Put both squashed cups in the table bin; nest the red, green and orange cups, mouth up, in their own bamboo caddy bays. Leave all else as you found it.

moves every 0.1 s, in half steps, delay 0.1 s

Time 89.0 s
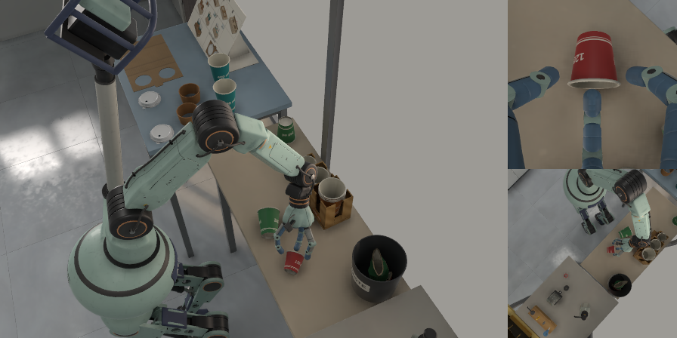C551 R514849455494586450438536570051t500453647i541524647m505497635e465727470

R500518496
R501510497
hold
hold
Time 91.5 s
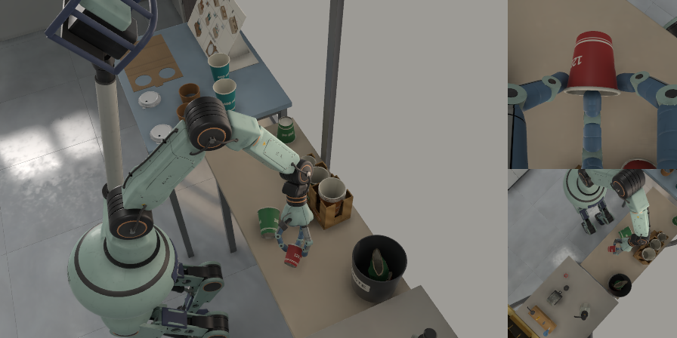C551 R515840454502587451452544576034t500465647i529518646m505497635e460722469

R511394535508532457500
R514408557509534457500
R518424575511534456500
R519444588513532455500
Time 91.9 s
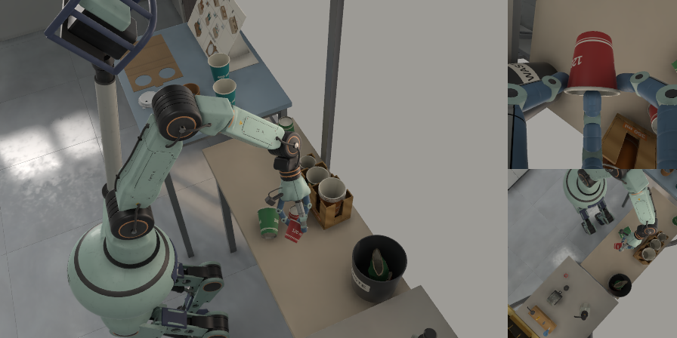C551 R518819464519587455487548587034t500465647i529518646m505497635e444710467

R518462592516532456500
R518476597518532455500
R518484597520532456500
R515492594521530458500
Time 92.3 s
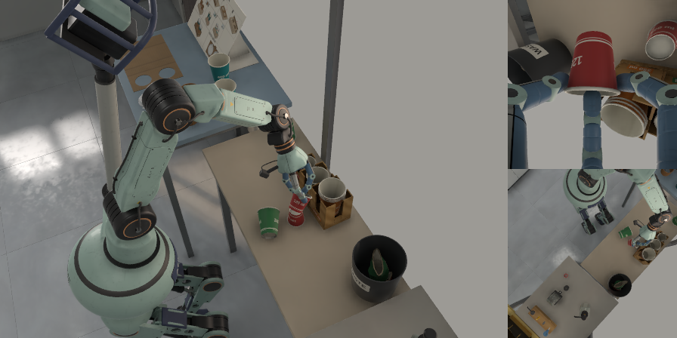C551 R522811485537583458523536591034t500465647i529518646m505497635e439708470

R514498592523528457500
R512502593525528458500
R511508596526528460500
R512512597528526459500
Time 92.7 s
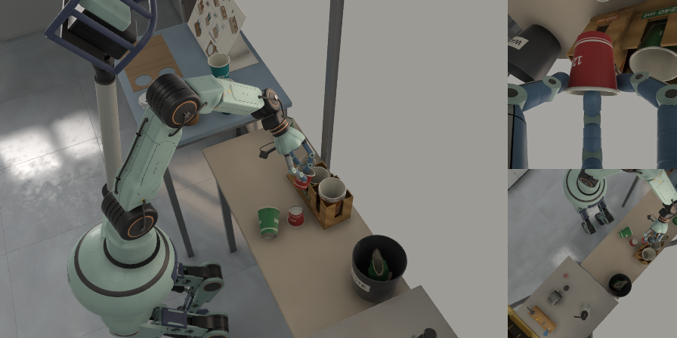C551 R525810505553576462550509586034t500465647i529518646m505497635e441711478

R511516600530526459500
R511520600531524460500
R511526596530520463500
R507522567521514473500
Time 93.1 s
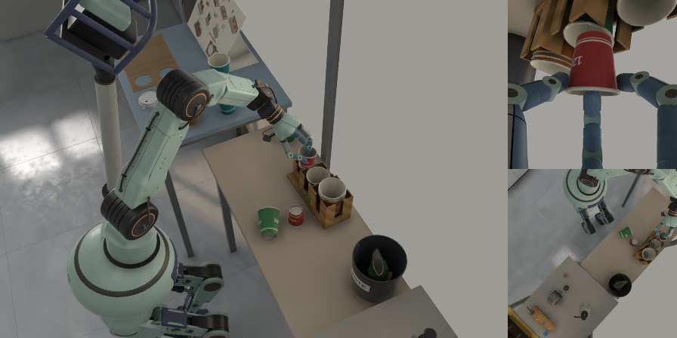C551 R527814527567566466563475574034t500465647i529518646m505497635e444718490

R504514533511508486500
R501506513507502495500
hold
hold
